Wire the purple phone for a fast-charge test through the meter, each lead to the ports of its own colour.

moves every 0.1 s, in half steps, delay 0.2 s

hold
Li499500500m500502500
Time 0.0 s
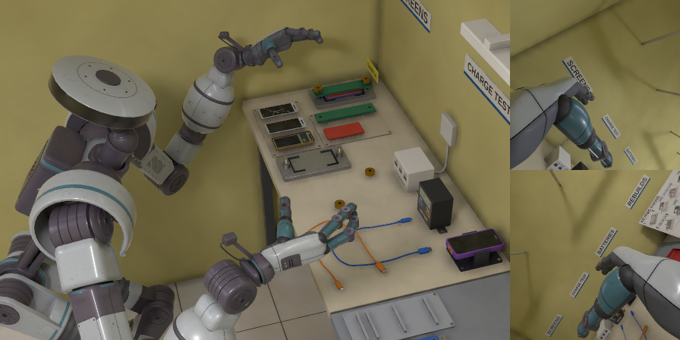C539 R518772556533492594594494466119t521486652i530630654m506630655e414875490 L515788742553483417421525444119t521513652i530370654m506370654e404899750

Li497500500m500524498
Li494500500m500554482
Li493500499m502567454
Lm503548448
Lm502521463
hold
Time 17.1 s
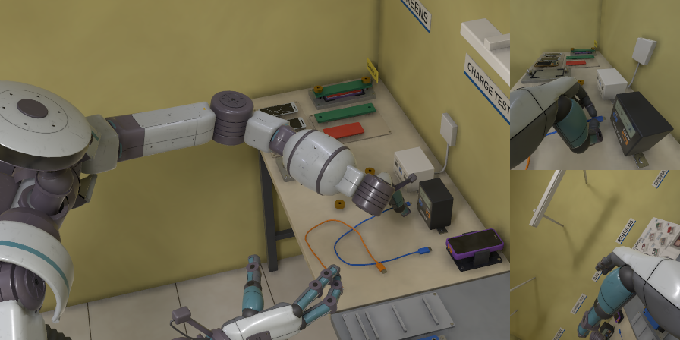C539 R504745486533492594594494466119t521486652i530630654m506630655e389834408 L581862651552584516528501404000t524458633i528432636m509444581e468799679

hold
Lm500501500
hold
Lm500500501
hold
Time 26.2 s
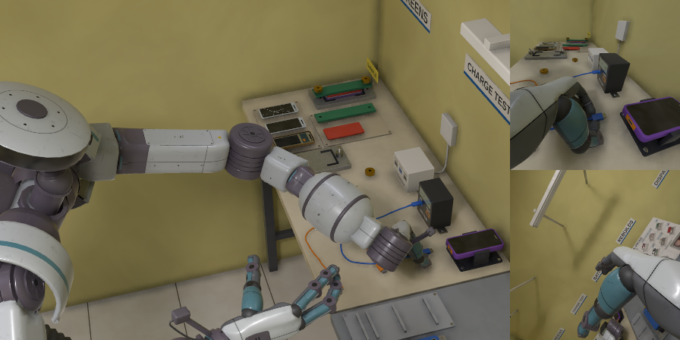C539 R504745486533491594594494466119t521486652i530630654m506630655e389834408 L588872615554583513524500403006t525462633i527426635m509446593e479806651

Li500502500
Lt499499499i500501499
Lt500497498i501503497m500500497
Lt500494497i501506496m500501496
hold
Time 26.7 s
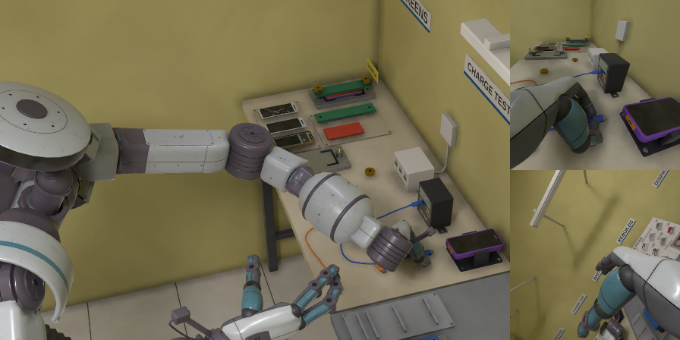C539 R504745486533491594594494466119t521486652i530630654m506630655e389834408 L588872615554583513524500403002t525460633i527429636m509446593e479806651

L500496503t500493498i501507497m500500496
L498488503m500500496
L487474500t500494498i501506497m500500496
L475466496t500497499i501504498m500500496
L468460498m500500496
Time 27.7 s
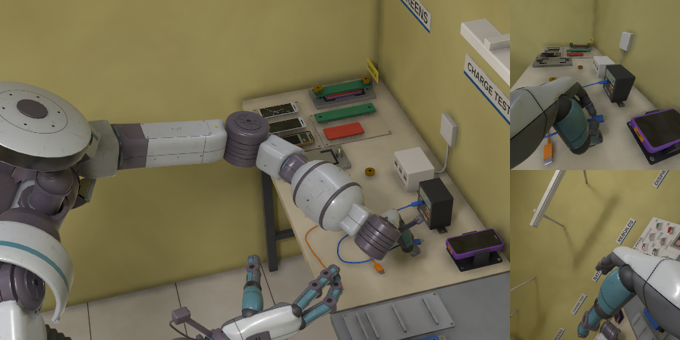C539 R504745486533491594594494466119t521486652i530630654m506630655e389835408 L579862619555583514524500403002t525460633i527429636m509446581e475801664

L477482604t500497499m500499500e460482580
L476484603500498500500i500503498m500500501e457482578
L474488604m500500502e455484574
L474494604500498503500e450490570
L477500601500498503500e450492565
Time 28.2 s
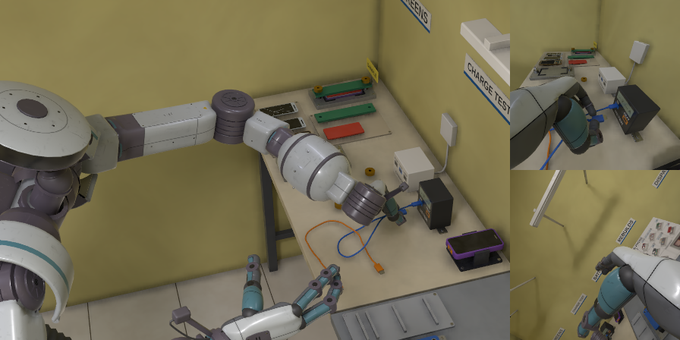C539 R504745486533491594594494466119t521486652i530630654m506630655e389835408 L573857644554583514525500403003t525460633i527429636m509445580e464796684

L478506597e453492557
L477508594500498500500e453494554
L479510592e453494550
L481512589500498500500e458494544
L490512581e466494534
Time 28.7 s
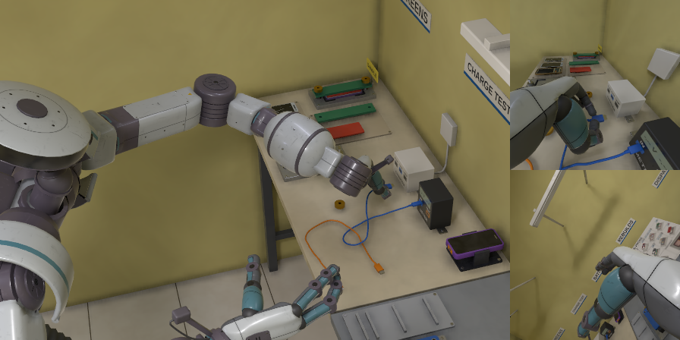C539 R504745486533492594594494466119t521486652i530630654m506630655e389834409 L567858670553584515527500404003t525460633i527429636m509444581e452795699

L509514560500498500500
L526514538
L534514519
L531512509t500496499i501504498
L520508503t500495498i501505497m500500499
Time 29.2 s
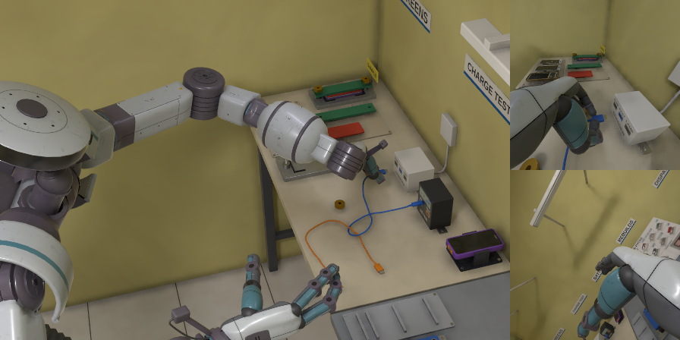C539 R504745486533492594594494466119t521486652i530630654m506630655e389834408 L570862686552584515528500404003t525460633i527429636m509444581e449795702

Lt500496499i501504498m500500498
Lt500497499m500500499
Lm500500501
Li500503498
hold
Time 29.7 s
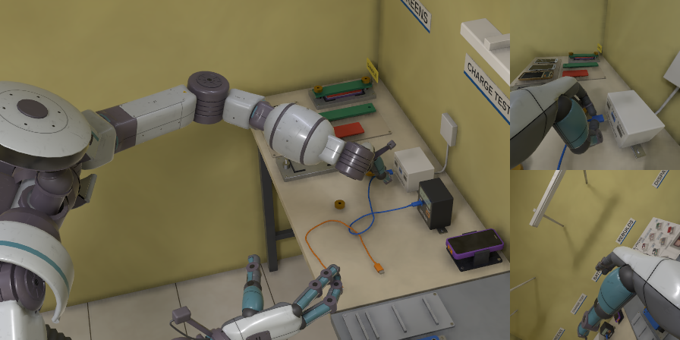C539 R504745487533492594594494466119t521486652i530630654m506630655e389834408 L572863687553584515528500404003t525460633i527429636m509444580e451796700

hold
L504500501500500503500t501496498i501504498
L510500503m500500499
L516500502499498504500t501495498i501506498
L514502501501498506500m500500498
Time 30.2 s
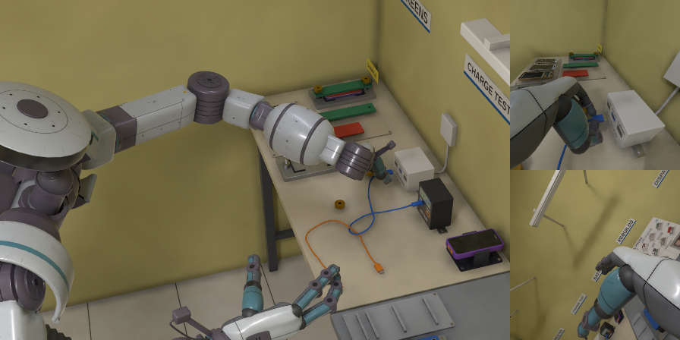C539 R504745486533492594594494466119t521486652i530630654m506630655e389834408 L573863687552584515528501404003t525460633i527429636m509444581e451796699

L512500501
L509500502
L508498503
L506500502
L507500501
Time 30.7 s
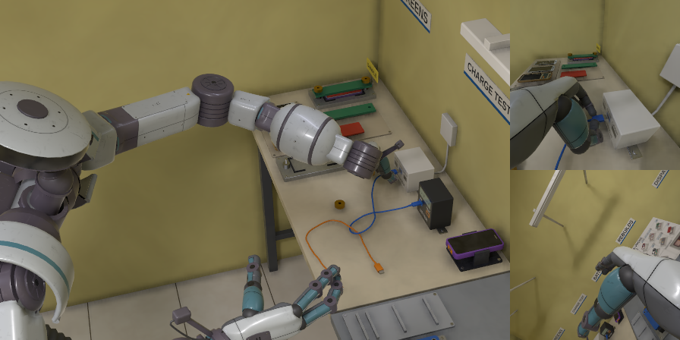C539 R504745486533492594594494466119t521486652i530630654m506630655e389834408 L576863688549585516529502404002t525460633i527430636m509444579e454796697

hold
L504500501i501506497
Lt500494498i501507496
Lt501493497
Lt501492497i502509495
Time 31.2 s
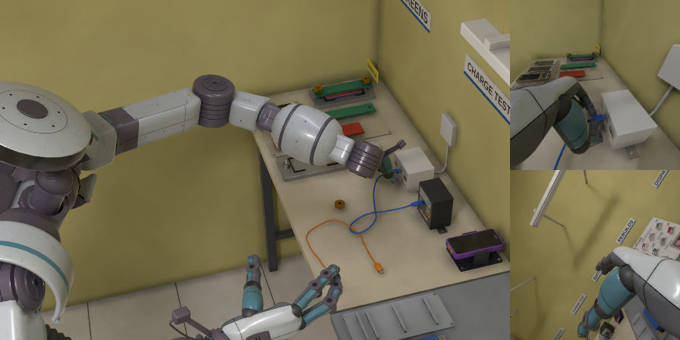C539 R504745486533492594594494466119t521486652i530630654m506630655e389834408 L577863688549585516529502404002t525460633i527430636m509444579e455796696

Lt501491496
Lt501490496i502510494
hold
hold
L504500501t502483492i503516490m500500501
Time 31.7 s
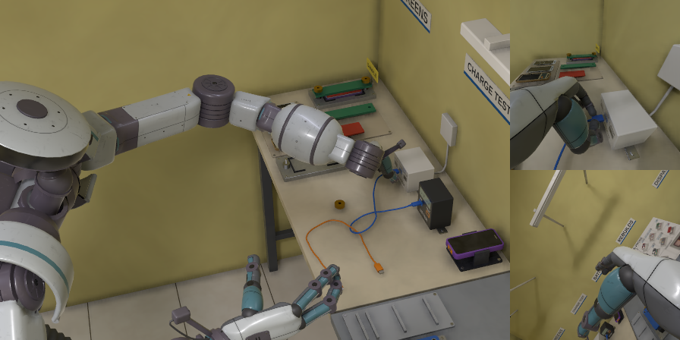C539 R504745486533492594594494466119t521486652i530630654m506630655e389834408 L577863688550585516529502404002t525460633i527430636m509444579e455796696

L506500502t503475487i505523484
L509502502t504475486i504524483
L509502502t505475486i501525482m500500499e506494495
L509502502
L509500502
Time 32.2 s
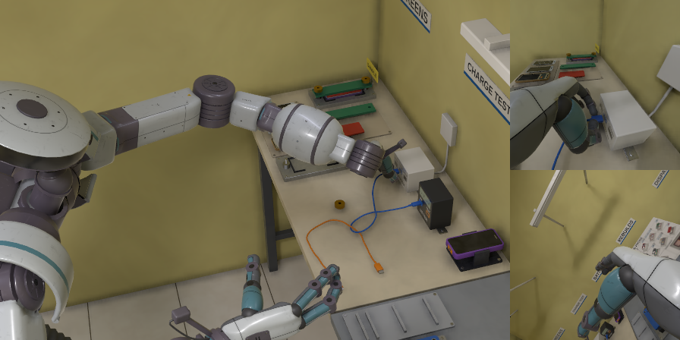C539 R504745486533492594594494466119t521486652i530630654m506630655e389834408 L578863688549585516529501404002t522459633i528429637m509444580e455796695

L512500501i505526481
L513502503
L514502501
L512502501
hold
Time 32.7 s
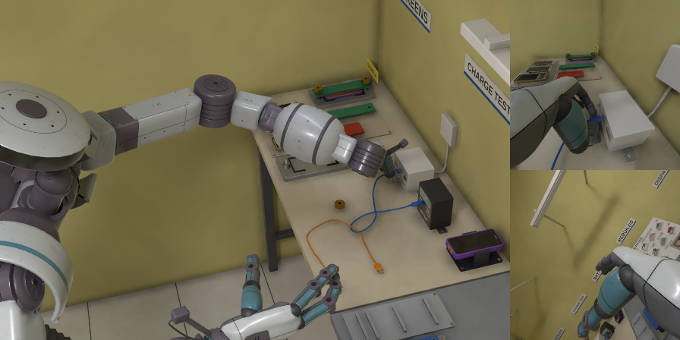C539 R504745486533492594594494466119t521486652i530630654m506630655e389834408 L579863689549585516529502404001t522459633i528429637m509444579e456796695

Lt507474485
hold
hold
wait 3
L504500501485492496500
L507500501475484493500
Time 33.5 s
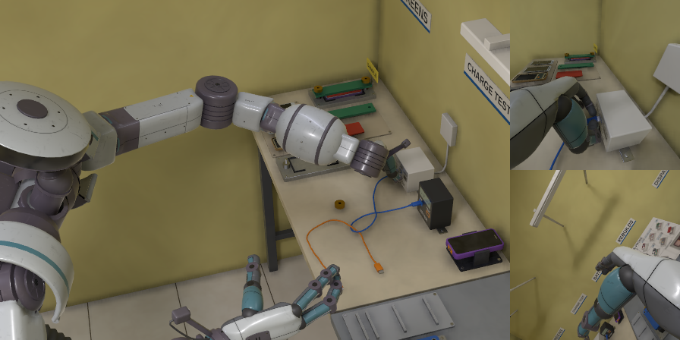C539 R504745486533492594594494466119t521486652i530630654m506630655e389834408 L580863689549585516529502404002t522459634i528429637m509444579e457796694

L506500502479488494500
L506500502t508473484i505525482
L504502501497498500500
hold
hold
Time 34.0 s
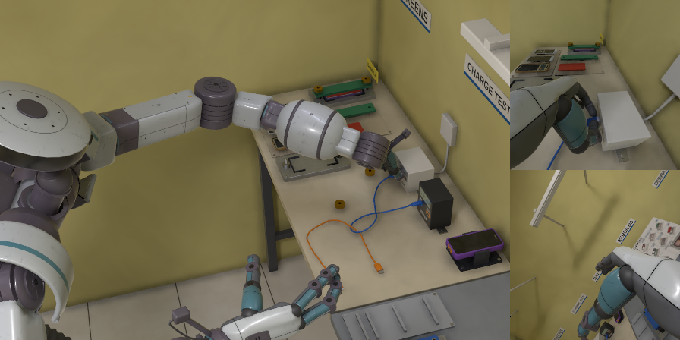C539 R504745486533492594594494466119t521486652i530630654m506630655e389834408 L581863689551585509535489407002t523459634i527430637m509444579e456797694

hold
hold
hold
hold
hold
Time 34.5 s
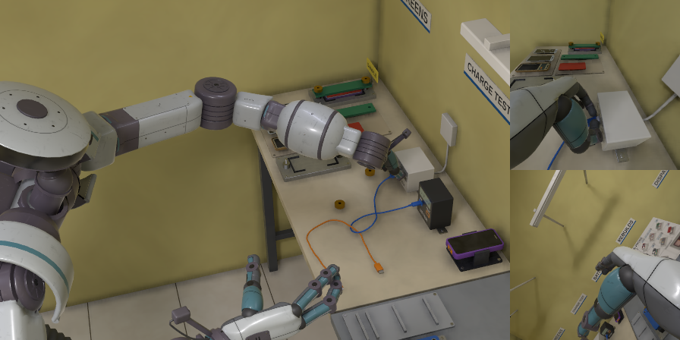C539 R504745486533492594594494466119t521486652i530630654m506630655e389834408 L581864689551585509536489407002t525459635i527430637m509444579e456797694

hold
hold
hold
hold
L486500495500502500500
L473500486503504500500t505476486i505522485
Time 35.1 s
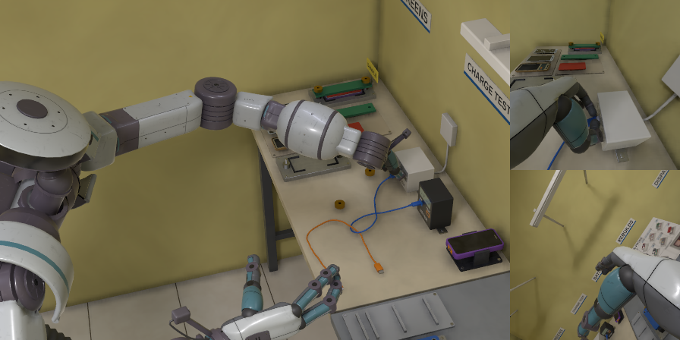C539 R504745486533492594594494466119t521486652i530630654m506630655e389834408 L581864689551585509536489407002t525459635i527430637m509444579e456797694

L469506471510508497500t503480489i503518488e484496518
L478510457515514497500t501484491i503514491m500499498
L489516456517516498500t501488494i502511494m500499497
L493522464513514500500t500491496i500508496
L497522478507508501500t499493496i499507496m500500499
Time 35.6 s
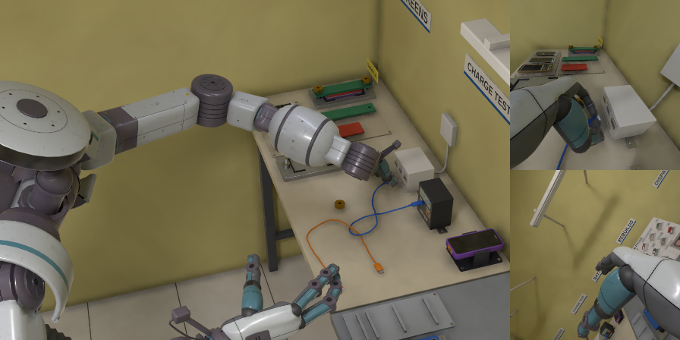C539 R504745486533491594594494466119t521486652i530630654m506630655e389834408 L575865681554583512527497404002t528460635i529430636m509444577e453797697

L499520492503504500500i500506497m500500501
L500520500t499493496m500500502
L500520500t500495497i501504498
L500514497t500498499i500502499m500500499
L500506500t501500500i500500499
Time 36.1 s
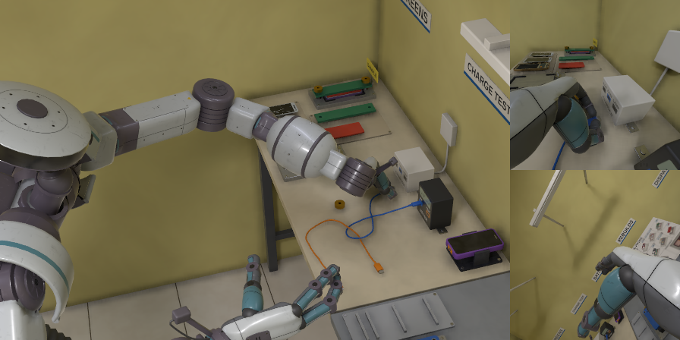C539 R504745487533492594594494466119t521486652i530630654m506630655e389834408 L575871678554583513523500403003t527460634i527430636m509443577e454800696

Lt500501501i500499500
Lt500502500
Li500498500
Lt500503500i500496500m500501502
Lt499505499i499491499m500502506
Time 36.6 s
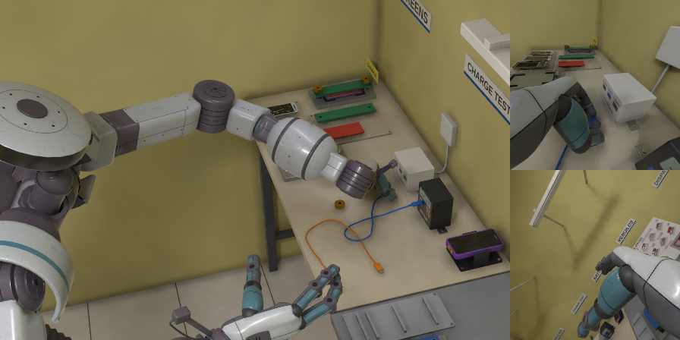C539 R504745486533492594594494466119t521486652i530630654m506630655e389834408 L575871678554583513523500403006t527462634i527428636m509444576e454800696

Lt498505499i499491499m500501507
Lt498502499m500501507
L498500499t498499500m500500508
L491502495m500500508
L485506491m500500507
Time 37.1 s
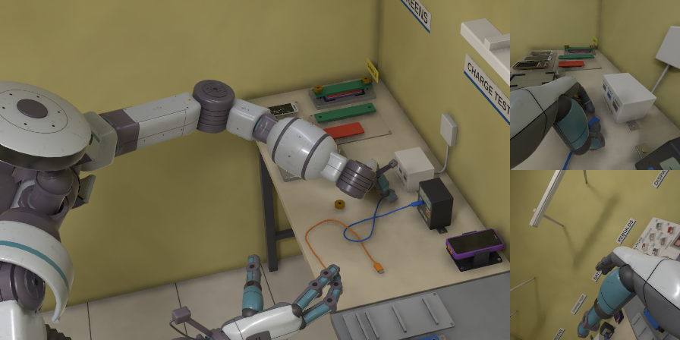C539 R504745486533492594594494466119t521486652i530630654m506630655e389834408 L575871678554583513523500403013t525466633i526419635m509446585e454800696

L483510489
L485512491e498498503
L491508493
hold
Lt498501500
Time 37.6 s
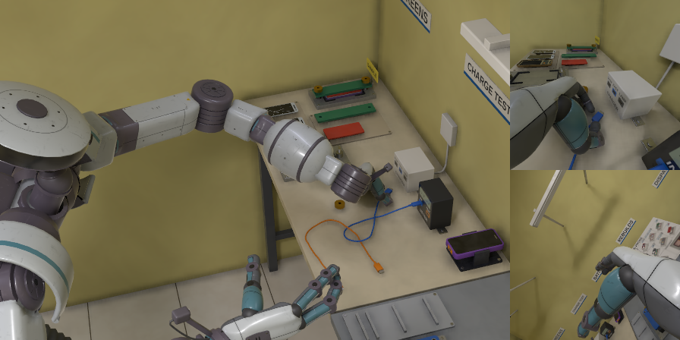C539 R504745486533491594594494466119t521486652i530630654m506630655e389834409 L571873676555583513524500403011t526464633i526419635m509446592e452800697

Lt498498499i500503499m500500499
Lt499496498i501505498m500501496
Lt499495498i501506498
Lt499502501i500498501m500500502
Lt498504502i499496502
hold
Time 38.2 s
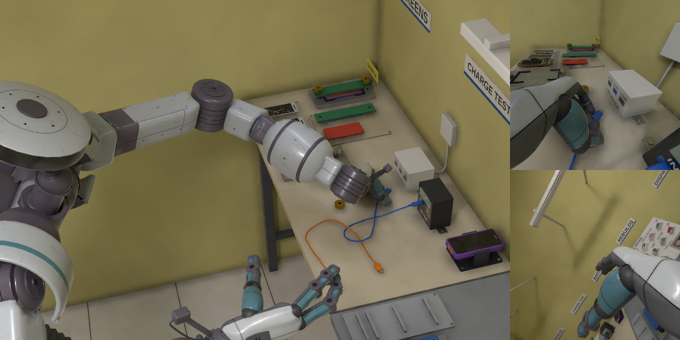C539 R504745486533491594594494466119t521486652i530630654m506630655e389834408 L571873676554583513523500403005t526461631i527424633m509447589e453800697

Lt498504502
L503504500500498500500t498505502i499497501
L504500498500486500500t498505502
L505498494500470500500t498505502
L506498492502462501500
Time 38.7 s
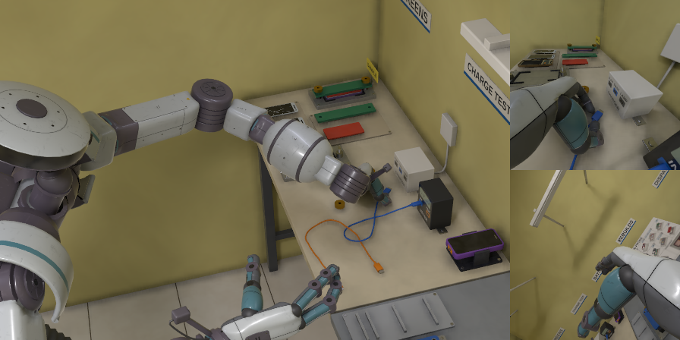C539 R504745486533492594594494466119t521486652i530630654m506630655e389834409 L571873676554583514525499403011t524464633i526419635m509446593e453801696

L506500492502460501500
L505500494502460501500i500501500e543510442
L504502495500460500500t500501500e541510441
L506506495500460500500
L506510495500464500500
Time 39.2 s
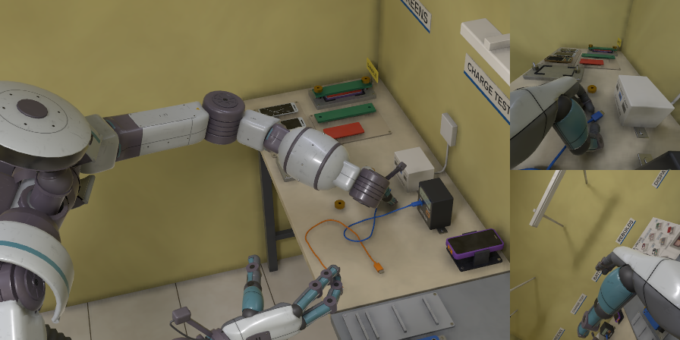C539 R504745486533492594594494466119t521486652i530630654m506630655e389834408 L571872675547583531555500417015t523467634i526418636m509446593e464804683

L504510495502476501500t501500500e520520455
hold
Lt500500501
hold
hold
